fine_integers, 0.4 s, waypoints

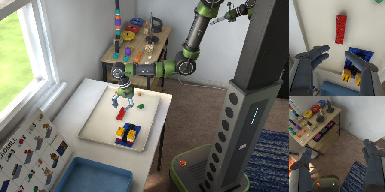R 512 -273 362, 72 1 -69, 1 -100 0, 126, tips 0 -75 146, 12 74 147, -12 74 147. L 240 580 104, 10 22 -97, -66 -71 -24, 39, tips 0 29 145, 12 -27 146, -12 -28 146. Base. Camera -880 1024 1166, 69 -36 -63, -44 -90 4
51179,-27280,36192,-28844,-190,-12377,12610,0,-7486,14558,1152,7364,14674,-1152,7364,14674,23950,57988,10450,-26991,10401,-226,3906,0,2879,14546,1152,-2705,14606,-1152,-2768,14630,0,0,0

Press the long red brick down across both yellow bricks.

51243,-27241,36165,-28839,-186,-12365,12610,0,-7483,14560,1151,7360,14675,-1151,7360,14675,27769,56388,5674,-29120,10996,-197,3879,0,2871,14551,1152,-2659,14599,-1152,-2787,14628,14,-13,-3
